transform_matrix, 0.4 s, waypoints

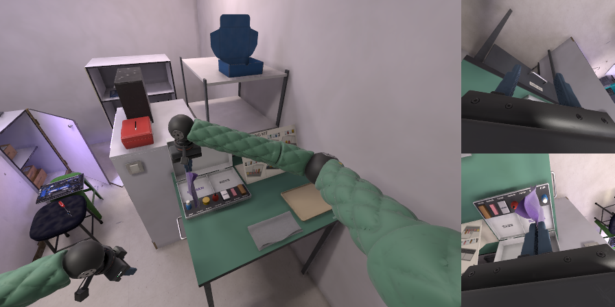R 738 62 341, 12 3 -99, -23 97 0, 3. L 486 304 140, 28 -12 -95, 67 73 11, 60. Base. Head -10 37. Camera 149 -10 854, 78 -14 -61, -17 -98 0
right matrix: -0.965 -0.230 0.122 0.738 -0.228 0.973 0.028 0.062 -0.125 0.000 -0.992 0.341; gripper: 0.003
left matrix: -0.684 0.672 0.283 0.486 0.670 0.733 -0.120 0.304 -0.288 0.108 -0.952 0.140; gripper: 0.060
base: 0.000 0.000 0.000
head: -0.174 0.645

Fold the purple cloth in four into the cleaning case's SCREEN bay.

right matrix: -0.970 -0.229 0.078 0.825 -0.228 0.973 0.018 0.110 -0.080 -0.001 -0.997 0.338; gripper: 0.000
left matrix: -0.684 0.672 0.284 0.487 0.670 0.733 -0.120 0.304 -0.289 0.108 -0.951 0.140
